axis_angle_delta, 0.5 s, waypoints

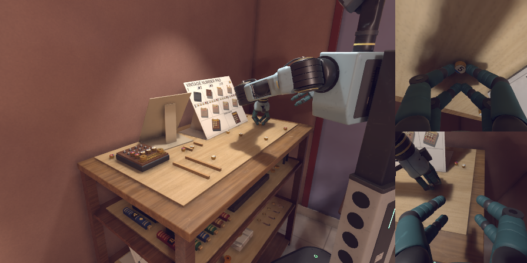R 481 -193 149, 65 46 -61, 58 -82 0, 49, tips 19 -32 131, 19 32 131, -19 32 131, -19 -32 131. L 554 -6 30, 21 -13 -97, 54 84 0, 13, tips 19 13 130, 19 -16 131, -19 -5 131, -19 6 130. Base. Camera -474 876 418, 86 -40 -33, -42 -91 0

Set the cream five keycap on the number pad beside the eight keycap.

right position: 0.0 0.1 0.0; rotation: -0.74 0.67 -0.10 0.6; gripper: 4.8; index: 0.0 0.0 0.0; middle: 0.0 0.0 0.0; ring: 0.0 -0.1 0.0
left position: -0.2 0.5 1.1; rotation: -0.28 -0.41 0.87 0.3; gripper: 0.0; thumb: 0.0 -1.2 -0.4; index: 0.0 1.9 -0.8; middle: 0.0 1.7 -1.0; ring: 0.0 -1.7 -1.0
base: 0.0 0.0 0.0
